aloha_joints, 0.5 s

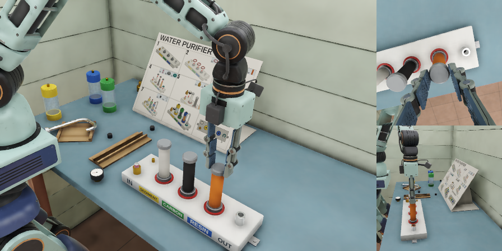R joints 43 33 -27 90 17 61 -75, 279 -471 1014, 1 0 -100, 0 -100 0, 36. Torso joints 377. Base. Camera -239 -770 1471, 68 52 -52, 63 -78 4
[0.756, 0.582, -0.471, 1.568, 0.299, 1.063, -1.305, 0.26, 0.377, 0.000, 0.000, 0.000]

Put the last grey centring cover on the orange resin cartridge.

[0.757, 0.592, -0.466, 1.578, 0.303, 1.045, -1.307, 0.22, 0.377, 0.000, 0.000, 0.000]
